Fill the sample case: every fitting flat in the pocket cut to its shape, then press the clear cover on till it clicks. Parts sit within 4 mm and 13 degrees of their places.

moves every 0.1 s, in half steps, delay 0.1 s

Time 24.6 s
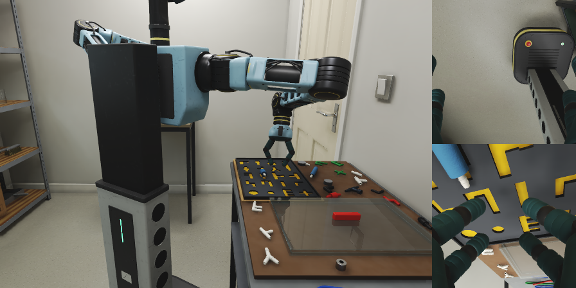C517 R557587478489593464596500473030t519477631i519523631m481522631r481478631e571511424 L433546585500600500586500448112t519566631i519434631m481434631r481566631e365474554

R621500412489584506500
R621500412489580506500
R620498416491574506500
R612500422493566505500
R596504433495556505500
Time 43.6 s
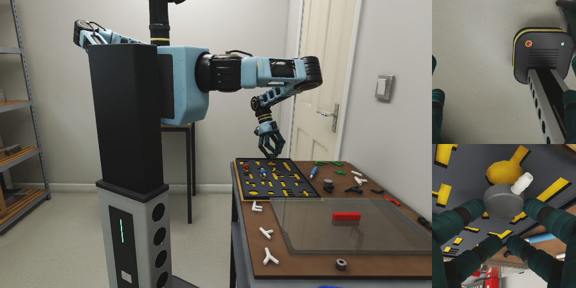C517 R562592518524587458587500550030t519477631i519524631m481509627r481491627e574510476 L433546586500600500586500448112t519566631i519434631m481434631r481566631e364474554

R500502498500500500500
R500500498
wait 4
R502500498
hold
hold
hold
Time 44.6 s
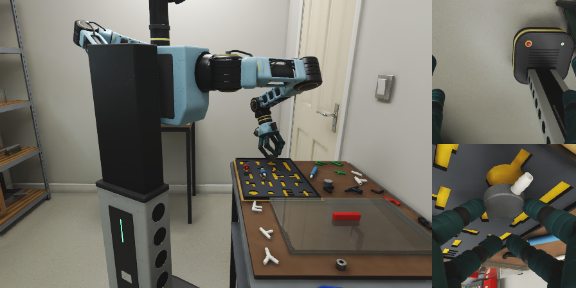C517 R563592518524587458587500550030t519477631i519524631m481509627r481491627e573510477 L433546585500600500586500448112t519566631i519434631m481434631r481566631e364474554

R500498498
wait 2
R500504498
R500510498
R500516498
R500518498
R500518498
R500516498
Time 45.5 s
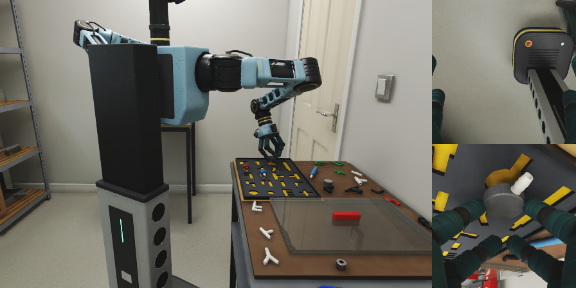C517 R563594518524587458587501550030t519477631i519524631m481509627r481491627e573511477 L433546586500600500586500448112t519566631i519434631m481434631r481566631e364474554

R500512498
R500510498
hold
hold
hold
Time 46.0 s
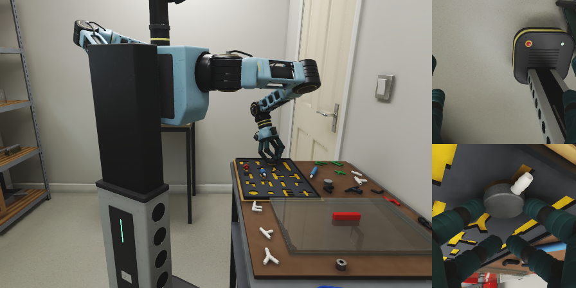C517 R563597518524587458587500550030t519477631i519524631m481509627r481491627e573512478 L433546585500600500586500448112t519566631i519434631m481434631r481566631e364474554

hold
R500500498t500504499i500493498
Rt501500500i500499500
Rt500498500i500502500m500502500r500498500
Rt500496500i500504500m500505500r500495500
R500498498t499493500i500507500m500514502r500487502
R500492498t500495500i500505500m500515503r500485503
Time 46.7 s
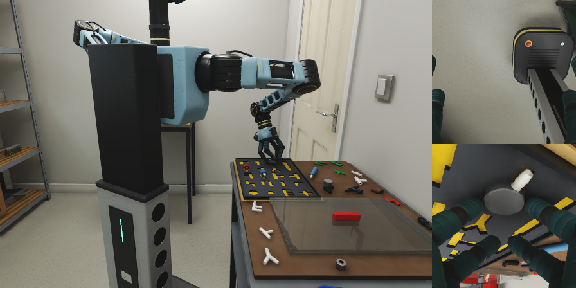C517 R563597518524587458587500550037t519474631i519527631m481513627r481488627e573512478 L433546586500600500586500448112t519566631i519434631m481434631r481566631e364474554

R500484498t500498500i500502500m500513503r500487503
R500476498m500508502r500491502
R503466495502500500500m500505501
R509458492505500503500
R525450481516500509500m500502500r500498500
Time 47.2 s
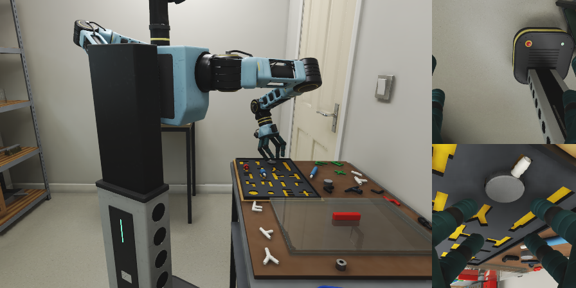C517 R563593518524588458586500550044t519470631i519530631m481528631r481472631e573511477 L433546586500600500586500448112t519566631i519434631m481434631r481566631e364474554

R541448469527500516500
R556460460536500522500
R563476455541500523500
R556490460536500520500
R543496468529500515500
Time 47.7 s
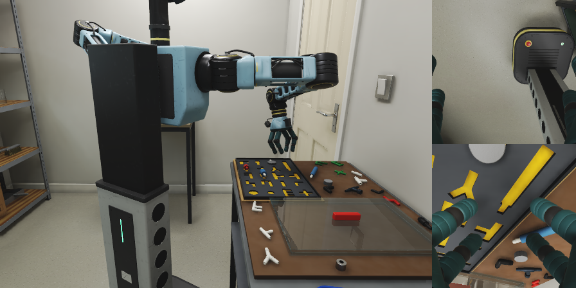C517 R572586512513597478586500550044t519470631i519530631m481529631r481471631e578507456 L433546585500600500586500448112t519566631i519434631m481434631r481566631e364474554

R525500481518500509500
hold
R502500498502500502500
hold
hold
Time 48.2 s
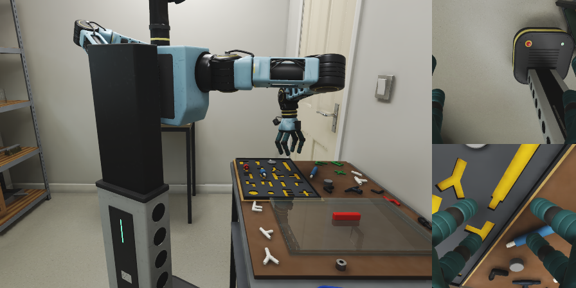C517 R576586509507599488586500550044t519470631i519530631m481529631r481471631e577508443 L433546586500600500586500449112t519566631i519434631m481434631r481566631e365474554

hold
Rt500498501i500501501m500502501r500498501
R500498498t500490503i500510503m500511503r500489503
Rt500478503i500523503m500524503r500476503
Rt500470500i500530500m500531500r500470500
Rt500477498i500527498m500527498r500473498
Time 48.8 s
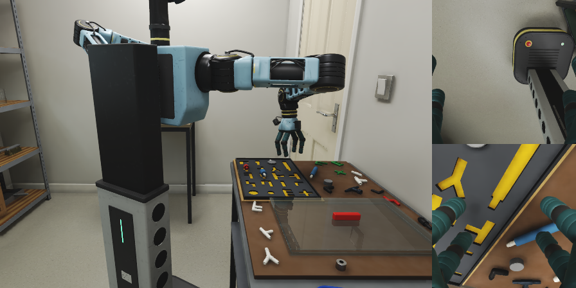C517 R576586509507599488586500550074t519454634i519544634m481544634r481455634e577508443 L433546585500600500586500448112t519566631i519434631m481434631r481566631e365474554

Rt500485497m500516497
Ri500508498r500492498
Rt500497499
hold
R501500496500504500500t500512500i500488500m500489500r500512500
R507502493498514498500
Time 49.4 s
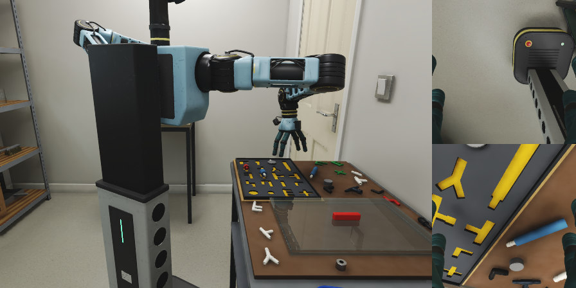C517 R576586509507599488586500550112t519434631i519566631m481565631r481434631e577508443 L433546585500600500586500448112t519566631i519434631m481434631r481566631e365474554

R516506487493528497500t500511499i500490499m500490499r500510499
R527508481489546496500t500510499i500491499m500490499r500509499
R540512475483564495500t500511497i500490499m500490499r500510499
R551516469479582494500t500513490i500489495m500489494r500511495
R561520465475592496500t500517484i500488489m500487488r500512489
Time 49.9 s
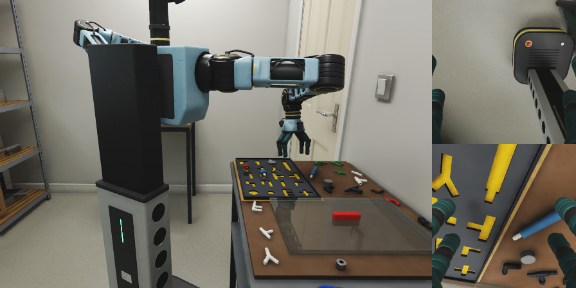C517 R579587507506598483594501535084t519451631i519551631m481551631r481449631e577509444 L433546585500600500586500448112t519566631i519434631m481434631r481566631e365474554

R567522462473594499500t500515484i500483482m500483482r500517482e504504538
R565522466476588502500t500511488i500485484m500486485r500515484
R560520469480576503500t500509493i500489488m500490489r500511488
R547518478484558503500t500508497i500491493m500491494r500509493
R533518482490540502500t500503499i500492497m500492497r500508497
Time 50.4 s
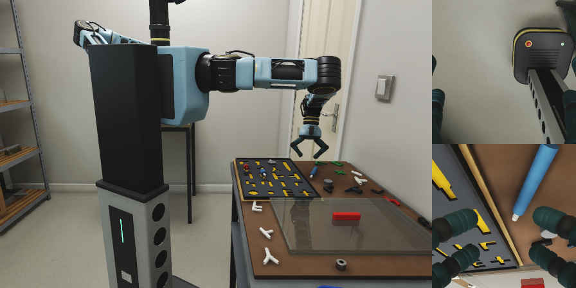C517 R593591499488593466595501468037t519475610i519528613m481528613r481472613e578510451 L433546585500600500586500448112t519566631i519434631m481434631r481566631e364475554

R520514488494524501500t500502499i500497498m500497498r500503498
R509510494t500501500i500497499m500497499r500503499
Rt500503499i500497498m500497498r500503498
R500500498500502498500t500500501i500499500m500499500r500501500
Rt500500501i500499500m500499500r500501500
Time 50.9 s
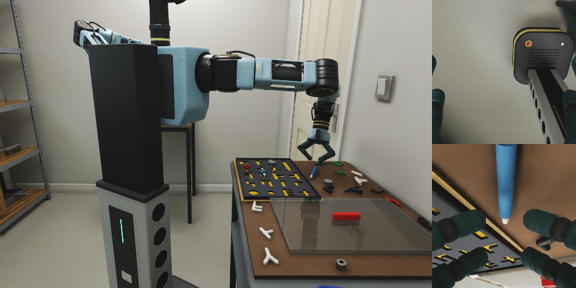C517 R597594497480591465587500451025t519480609i519521609m481521609r481479609e578512454 L433546585500600500586500448112t519566631i519434631m481434631r481566631e364475554

Rt500499500
hold
R498500498
R497508494
R494518489
R493530485
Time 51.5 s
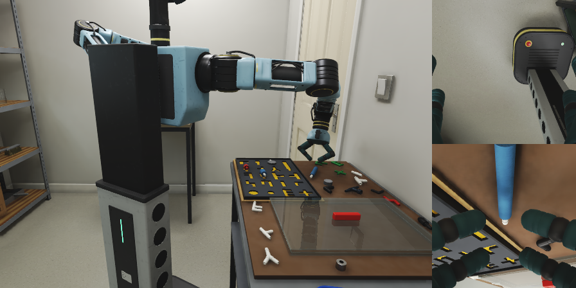C517 R597595497480591464587500451025t519479609i519520609m481520609r481480609e578512454 L433546585500600500586500448112t519566631i519434631m481434631r481566631e364475554

R491538483
R494540487
R494536491
R497528496
R498520498
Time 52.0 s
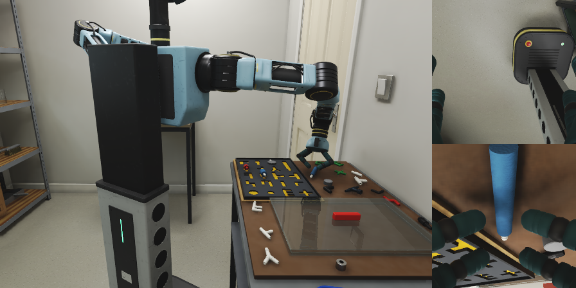C517 R596602494480591464587500451025t519479609i519520609m481520609r481480609e578514454 L433546585500600500586500448112t519566631i519434631m481434631r481566631e364475554

hold
hold
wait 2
Rt500505500i500495500m500495500r500505500
hold
Rt500505500i500495500m500495500r500505500
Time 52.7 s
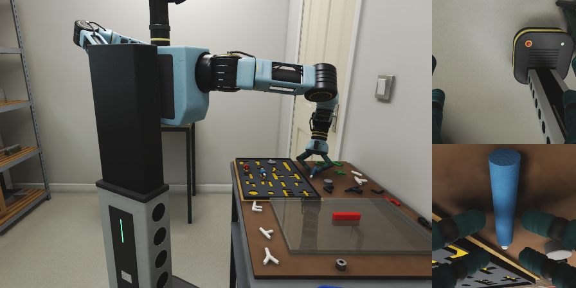C517 R596604495480591464587500451023t519481609i519519609m481519609r481481609e577516454 L433546585500600500586500448112t519566631i519434631m481434631r481566631e364475554

Rt500505500i500495500m500495500r500505500
Rt500505500i500495500m500495500r500505500
Rt500505500i500495500m500495500r500505500
Rt500503500i500500501m500495500r500505500
Rt500499500i500501500m500495500r500505500
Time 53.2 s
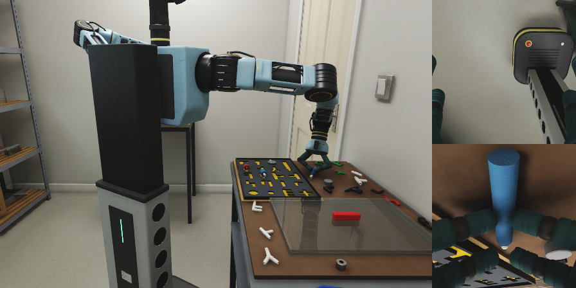C517 R596604495480591464587500451008t519488609i519512609m481511609r481489609e577515454 L433546585500600500586500448112t519566631i519434631m481434631r481566631e364475554

Rm500495500r500505500
Rt500501499i500499499m500497500r500503500
Rt500503499i500496498m500499499r500501499
Rt500504498i500495497m500498497r500502497
R498498498
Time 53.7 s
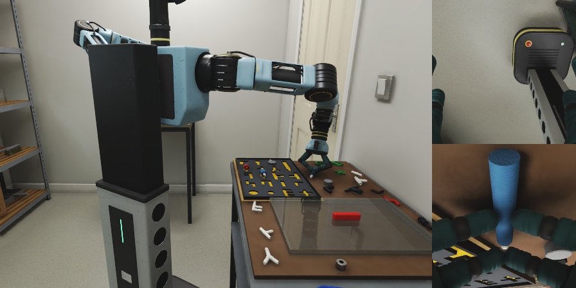C517 R596604495480591465587500451008t519489609i519513609m481507609r481493609e577515454 L433546585500600500586500448112t519566631i519434631m481434631r481566631e364475554

R498494498
R500490498i500496498
R500482498m500498499r500502499
R498474498
R496468501500498500500
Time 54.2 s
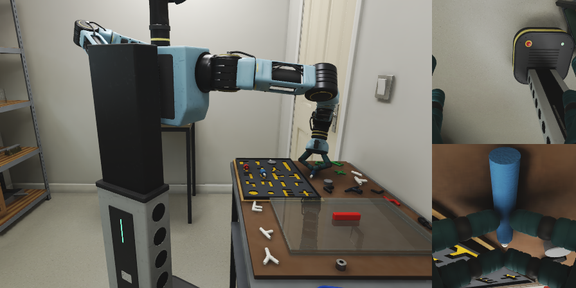C517 R596603494480591464587500451006t519490609i519512609m481507608r481494608e578515454 L433546585500600500586500448112t519566631i519434631m481434631r481566631e364475554

R489460506500492500500
R478452514500484500500
R460454527500470502500
R440464541500456502500
R426478551500446500500e500484536
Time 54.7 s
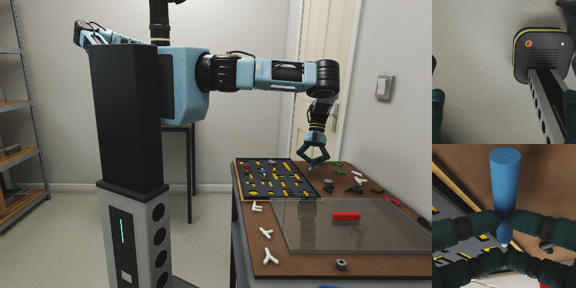C517 R594596496482591464590500455006t519490609i519512609m481507608r481494608e578512452 L433546585500600500586500448112t519566631i519434631m481434631r481566631e364475554

R419490559500442500500
R422500556500448500500
R435512548500458500500
R451522533500472500500
R471526519500484502500
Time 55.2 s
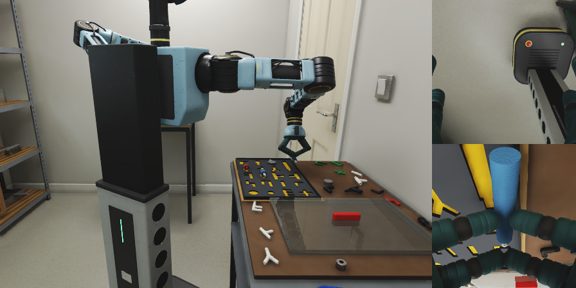C517 R579594508497591459600500493006t519490609i519512609m481507608r481494608e577510461 L433546586500600500586500448112t519566631i519434631m481434631r481566631e364475554

R485522509500492502500
hold
hold
hold
hold
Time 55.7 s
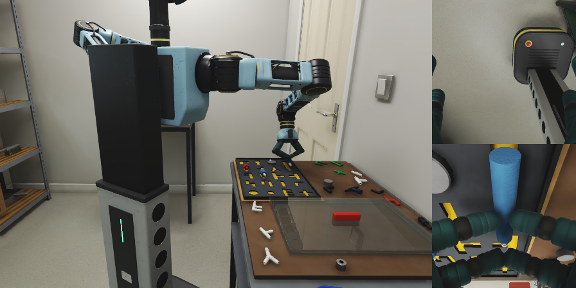C517 R576598510500591459600500500006t519490609i519512609m481507608r481494608e577512465 L433546585500600500586500448112t519566631i519434631m481434631r481566631e364475554

R500506498498500498500
R500514498494498499500
R500520498
R498520498
R498516500498500500500
R498512500
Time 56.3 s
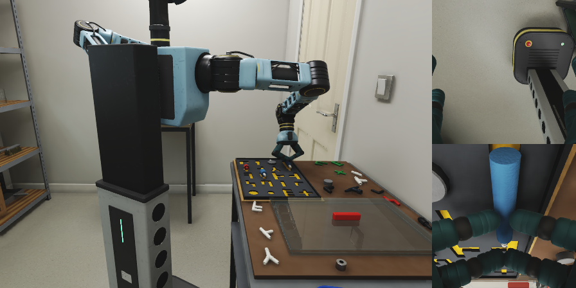C517 R576600510500590457600500501006t519490609i519512609m481507608r481494608e576513467 L433546586500600500586500448112t519566631i519434631m481434631r481566631e364475554

hold
hold
hold
hold
R500500498t500501499i500498499m500499499r500501499
Rt500500501i500499500m500499500r500500501
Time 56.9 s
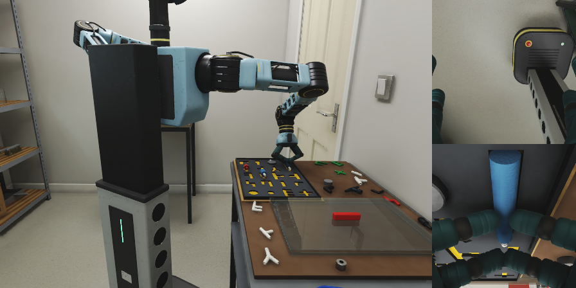C517 R575602511500590456600500501006t519490609i519512609m481507608r481494608e576514468 L433546585500600500586500448112t519566631i519434631m481434631r481566631e364475554

Rt500498500i500502500m500502500r500498500
R500498498t500495500i500505500m500505500r500496500
R500494498t500492500i500509500m500510500r500490500
R500490498t500494500i500505500m500509500
R500484498m500507501r500493501
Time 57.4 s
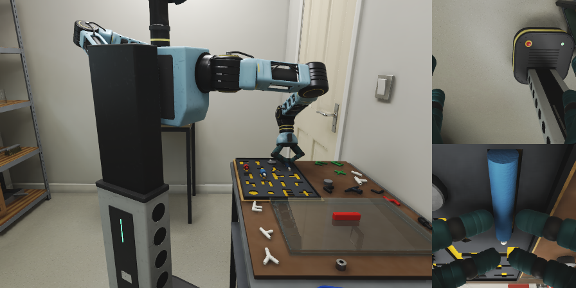C517 R576602511500590456600500501018t519483609i519517609m481513608r481487608e576514468 L433546585500600500586500448112t519566631i519434631m481434631r481566631e364475554

R500476498
R508464497500494500500
R519454495500486500500r500499500
R545456488500472500500r500499500
R572464482502458500500
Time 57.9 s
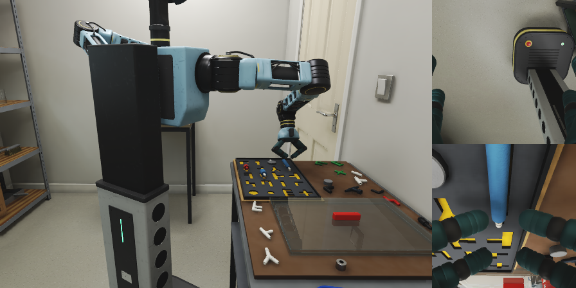C517 R577597510501590456600500504021t519482609i519518609m481518609r481482609e576512466 L433546585500600500586500448112t519566631i519434631m481434631r481566631e364475554

R599478477502444500500
R619488473502438500500
R631496471502436500500e506490464
R635498469502438500500e502492467
R633498469502446500500
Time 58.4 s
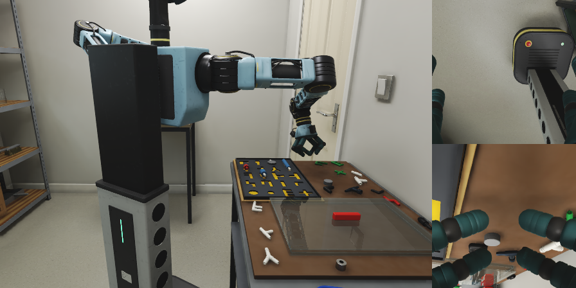C517 R596592506516591461592501539021t519482609i519518609m481518609r481482609e578510459 L433546585500600500586500448112t519566631i519434631m481434631r481566631e364475554

R625500470502456500500
R607504473502466500500
R586508479502476500500
R560512486502484498500
R537516492502490498500
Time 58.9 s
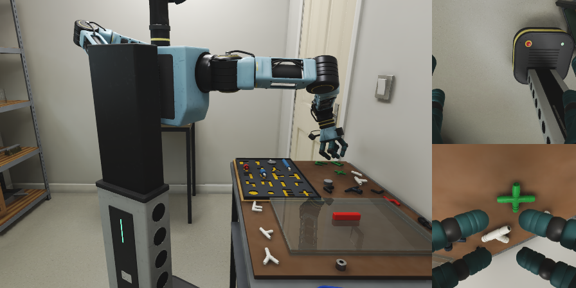C517 R620593501525591468577501564021t519482609i519518609m481518609r481482609e578510455 L433546585500600500586500448112t519566631i519434631m481434631r481566631e364475554

R519512495
hold
R502502498
hold
hold
R498498498
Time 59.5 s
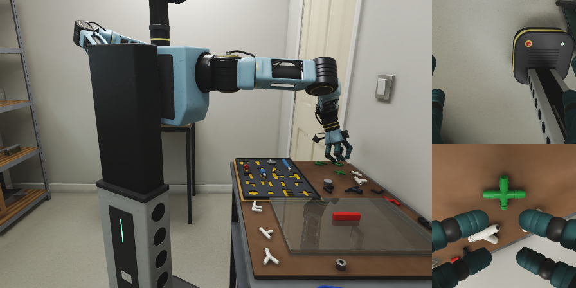C517 R626595500527591470574500567021t519482609i519518609m481518609r481482609e578511456 L433546585500600500586500448112t519566631i519434631m481434631r481566631e364475554

R499502496t500501500i500498499m500498499r500502499
R503512493t500503499i500495498m500495498r500505498
R507524491t500501499i500498499m500498499r500502499
R508536488t500503499i500496498m500496498r500504498
R506540489t500500501i500501501m500501501r500499501
R503538491
